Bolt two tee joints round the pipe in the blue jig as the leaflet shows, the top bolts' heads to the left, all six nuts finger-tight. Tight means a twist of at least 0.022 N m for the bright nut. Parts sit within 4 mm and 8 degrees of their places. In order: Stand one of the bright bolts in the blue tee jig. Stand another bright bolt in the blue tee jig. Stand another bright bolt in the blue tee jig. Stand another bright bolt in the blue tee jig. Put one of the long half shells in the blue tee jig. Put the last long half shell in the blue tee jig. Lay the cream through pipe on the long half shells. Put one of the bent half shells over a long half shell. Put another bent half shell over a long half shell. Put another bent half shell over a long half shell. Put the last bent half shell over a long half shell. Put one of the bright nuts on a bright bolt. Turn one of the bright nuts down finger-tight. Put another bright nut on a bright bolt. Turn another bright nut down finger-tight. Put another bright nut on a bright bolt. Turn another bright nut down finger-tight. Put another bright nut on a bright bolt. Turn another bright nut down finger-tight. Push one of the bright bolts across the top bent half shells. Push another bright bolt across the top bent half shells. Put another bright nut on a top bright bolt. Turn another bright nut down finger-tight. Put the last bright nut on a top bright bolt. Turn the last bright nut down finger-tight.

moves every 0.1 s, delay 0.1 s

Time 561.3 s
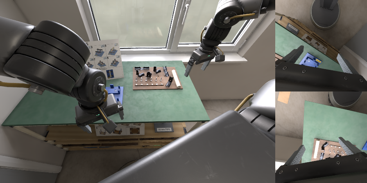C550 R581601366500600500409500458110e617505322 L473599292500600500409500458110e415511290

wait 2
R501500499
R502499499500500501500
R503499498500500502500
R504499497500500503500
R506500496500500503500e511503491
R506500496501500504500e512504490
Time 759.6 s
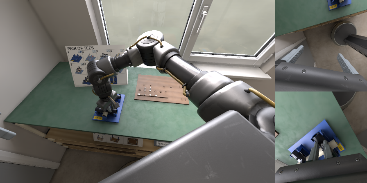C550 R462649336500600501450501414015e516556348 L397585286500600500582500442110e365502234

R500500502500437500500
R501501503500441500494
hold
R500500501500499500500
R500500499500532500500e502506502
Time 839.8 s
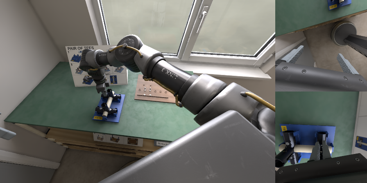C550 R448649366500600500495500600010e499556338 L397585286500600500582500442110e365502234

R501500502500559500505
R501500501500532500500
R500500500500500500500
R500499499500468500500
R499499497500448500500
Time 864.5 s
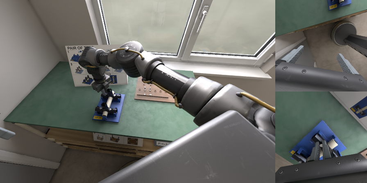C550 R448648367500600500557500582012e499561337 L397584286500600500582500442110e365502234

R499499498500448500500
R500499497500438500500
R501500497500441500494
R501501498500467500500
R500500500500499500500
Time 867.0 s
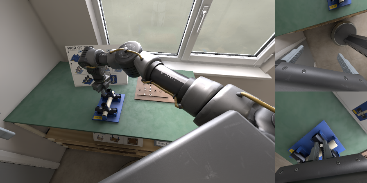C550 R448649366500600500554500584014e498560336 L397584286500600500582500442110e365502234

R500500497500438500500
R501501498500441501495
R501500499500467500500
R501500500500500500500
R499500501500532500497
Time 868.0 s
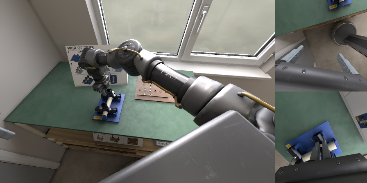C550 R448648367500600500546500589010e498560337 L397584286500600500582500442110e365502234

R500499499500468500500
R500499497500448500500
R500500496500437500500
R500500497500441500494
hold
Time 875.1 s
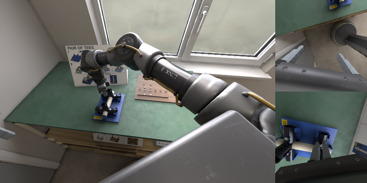C550 R448649365500600500469500595009e499554337 L397584286500600500582500442110e365502234

R500500501500532500500
R500500500500513500500
R500500500500503500500
hold
hold
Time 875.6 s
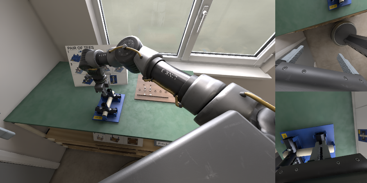C550 R448649366500600500505500600009e499556337 L397584286500600500582500442110e365502234

R501500501500516500500
R501500501500533500500
R501500502500542500500
R501500501500540500500
R501500501500527500500
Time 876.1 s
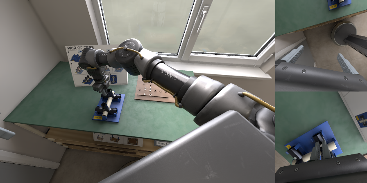C550 R448649366500600500539500592009e499559337 L397584286500600500582500442110e365502234

hold
R500500500500503500504
hold
hold
hold
hold
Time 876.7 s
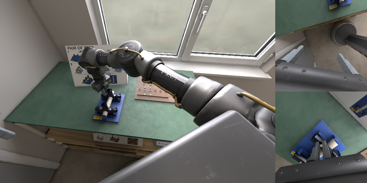C550 R448649367500600500560500580009e498560337 L397584286500600500582500442110e365502234

R500500499500492500510
R500500499500481500505
R499499498500463500500
R499499498500448500500
R500500497500439500500
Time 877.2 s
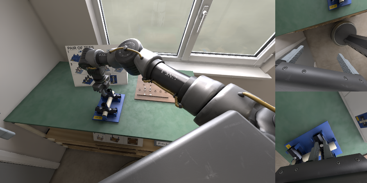C550 R448648366500600500529500596014e498559337 L397584286500600500582500442110e365502234

R501501497500442500500e502490501
R501501498500460500500
R501500499499481500493
hold
R500500500500501500500
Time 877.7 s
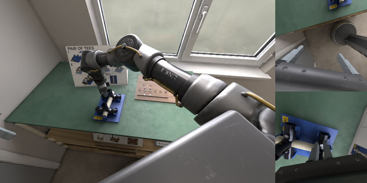C550 R448649365500600500461500592010e499555337 L397585286500600500582500442110e365502234

R500500500500506500500
R500500500500508500500
R500500500500507500497
hold
hold
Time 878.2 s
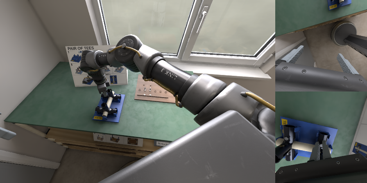C550 R448649365500600500469500595010e499555337 L397585286500600500582500442110e365502234

R500500501500520500500
R500500502500537500500
R500500501500532500500
R500500500500514500500
R500500500
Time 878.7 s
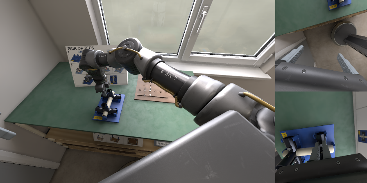C550 R448649366500600500504500600010e498558337 L397585286500600500582500442110e365502234

hold
hold
R500500500500500500510 L507506513501505500460
R500500500500500500506 L514514527503511500460
L522521542504516500460e514505542
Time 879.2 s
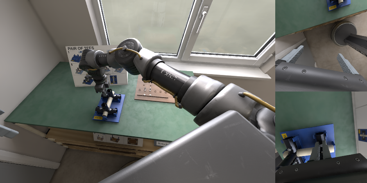C550 R448649366500600500505500600010e498558337 L399586289500600501579500439107e365502236

R499498501 L527525550505519500460e518508548
R494488501 L529527553505520501460e522511551
R490474502 L529528554506521501460
R495458504 L528527554506521501467
R508450507500501500506 L528527553506521501500
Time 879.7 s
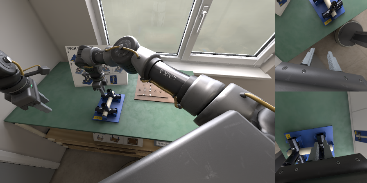C550 R445642366500600500505500600016e496555335 L412599313501600509555507417035e375507259

R530458512500502500500 L529527554506521502500
R549472516e554467535 L531527556506522503500
R561492518499502500500e563479536 L531527556507521503500
R564505518 L529527555507521503500
R564515517500502500500 L527527552506520503500
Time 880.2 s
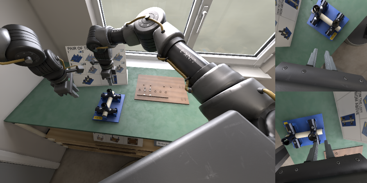C550 R464628373500600500508500600022e514540347 L426613340502598517521516404024e389517281

R563519516 L525525550506519504500
R564522516 L523522544506517504500
R564523516499501500500 L520518537505514503500
R562523515499502500500 L515513527503510502500
R558522514 L509509519502506501500
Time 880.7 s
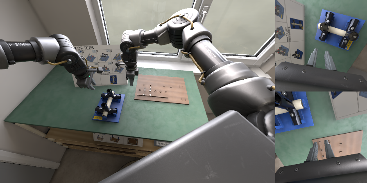C550 R496638381499600500510500600022e544543357 L438624362503597524492524403024e407529295

R549521512500501499500 L504504510
R538520510 L501501503501501500500
R525520506500501500500
R512517503 L499500499501500500500
R504511501
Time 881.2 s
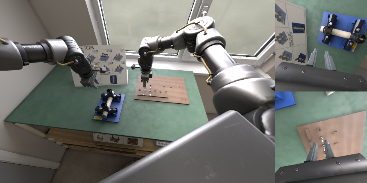C550 R516649386500600500512500599022e562549359 L440626366503597525488525404024e412532297

hold
hold
L500499500
hold
hold
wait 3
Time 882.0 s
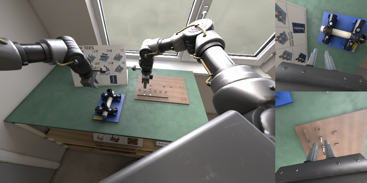C550 R517651386500600500512500599022e562550359 L440626366503597526488526404024e412532297

R499509500
R500517500
R500516499
R500508500500500500478
hold
hold
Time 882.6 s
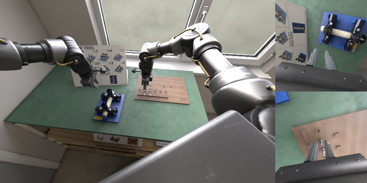C550 R517656386500600500512500599022e561554359 L440626366503597526488526404024e412532297

hold
hold
hold
hold
hold
R499486499501500502500
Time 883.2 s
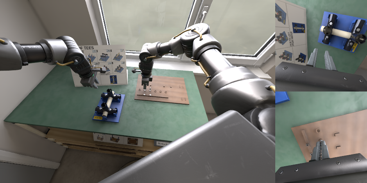C550 R517656386500600500512500599004e561554359 L440626366503597526488526404024e412532297

R495473498501500507500
R483466493502500517500
R470470487502500526500
R460474483503500532500
R455477482503500534500
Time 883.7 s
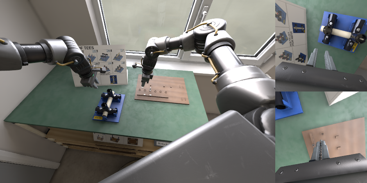C550 R510645384480598503512500599004e574550358 L440626366503597526488526404024e412532297

R453480482504500534500
R452480482504500534500
R453481481504500535500
R453481481503500535500
R452483482504500535500
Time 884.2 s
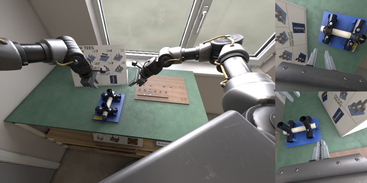C550 R487635375430571508512500599004e592562353 L440626366503597526488526404024e412532297

R451485483504500535500e493547492
R449489483504500535500e481554491
R450493485504500534500
R454500489503501529500
R461506494503501522500
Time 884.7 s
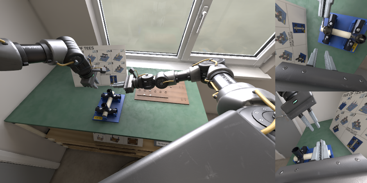C550 R465628367404526510511500599004e586587348 L440626366503597526488526404024e412532297

R469507498502501513500
R477505500
R486502500
R494501500
hold
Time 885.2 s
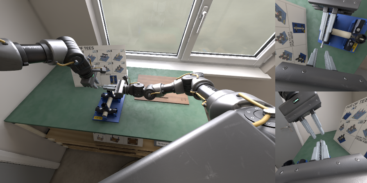C550 R449630366401500512512500599004e573601345 L440626366503597526488526404024e412532297

hold
hold
R499500500 L501505501
L502510502
L502513503
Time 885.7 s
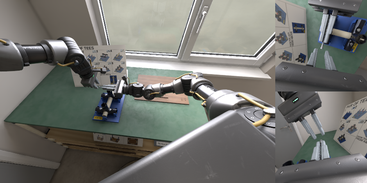C550 R448630366401500512512500599004e572601345 L440627366503597526488526404024e412533298

L501511503
L500507502
L500504500500500500476
hold
L500501500
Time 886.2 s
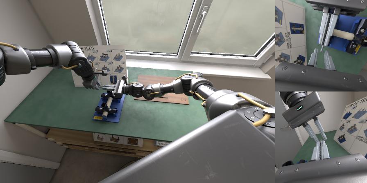C550 R448630366401500512512500599004e572601345 L441632367503597526488526404014e414536299

hold
hold
hold
R500499499500500500516
hold
hold
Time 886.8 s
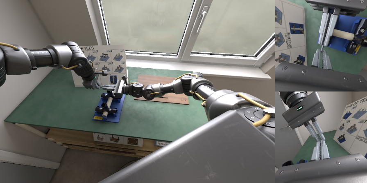C550 R448630366401500512512500599005e572601345 L441632367503597526488526404008e414536299

hold
hold
hold
R508500499500500498500
R523501498501500495500
R538502501503499487500 L498505500
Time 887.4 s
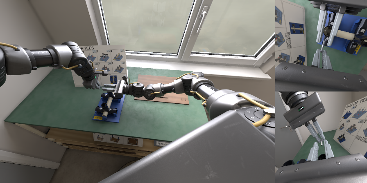C550 R450630366401502512512500599020e573601345 L441632367503597526488526404008e414537299

R548505506505498477500 L495516500
R553506511506497470503 L494525501
R554509514506497467500e532437512 L495529501
R554510515506495466500 L498528500
R554510516506494466500 L499524500
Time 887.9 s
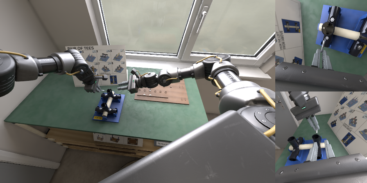C550 R474633370410542511506487599023e591579349 L439642367503597525488526404008e414543300

R555509517505493466500 L500516500
R555509517504493466500
R555510517503492465500
R554511516502491465500
R554512517501490466500e471465510
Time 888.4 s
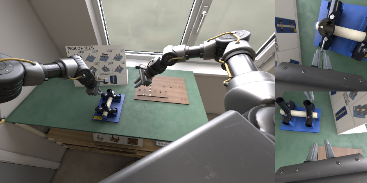C550 R501638377445583506484482597023e594557352 L438647367503597526488526404008e414548300

R552514516500490467500e464473510
R547516515500491468500e460480510
R538519512499492472500
R526520508499494479500 L500500500
R514520504499496487500
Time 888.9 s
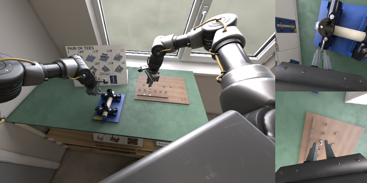C550 R524646384492600501464496593023e578546357 L439647367503597526488526404008e414548300

R506515502
R502507500500499498500
hold
hold
hold
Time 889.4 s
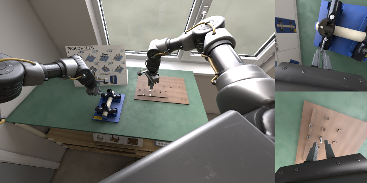C550 R527651385500600500461500592023e571548358 L438647367503597526488526404008e414548300

R500509500 L505500498
R500518500 L510500497
R501517499 L511500498
R500508500500500500477 L508500499
L505500499
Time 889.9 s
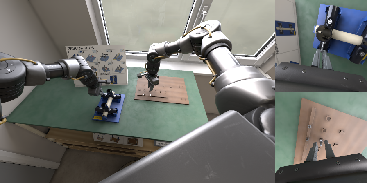C550 R527656385500600500461500592023e570551358 L442647367503597526488526404008e415548301

L504500499
R500500499 L503499499
L504500499
hold
L501500500
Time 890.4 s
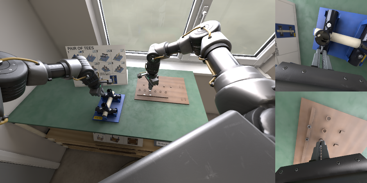C550 R527657385500600500461500592004e569552358 L444647366503597526488526404008e417548301

hold
hold
L505500499
L509500499
L512500499
L510500499
